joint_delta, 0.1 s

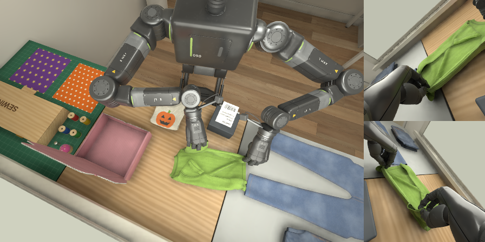R joints 86 23 -88 123 39 -84 78, 427 30 91, 8 3 -100, 92 38 9, 0, tips 16 49 120, 25 56 125, 3 55 124, -13 51 122, -28 53 109. L joints 52 71 -62 132 33 -61 59, 446 249 40, 13 -2 -99, -98 15 -13, 0, tips 15 -56 118, 22 -58 127, 4 -47 122, -13 -48 122, -27 -50 110. Torso joints 206. Base. Camera 613 -1 779, -36 -8 -93, -19 98 -1

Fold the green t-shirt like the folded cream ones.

R496489491516512478519500t503521487i494483492m501492496r500500500l500500500 L500498498511509472508500t505483489i498525489m500503499r500499500l500500500 B500500500
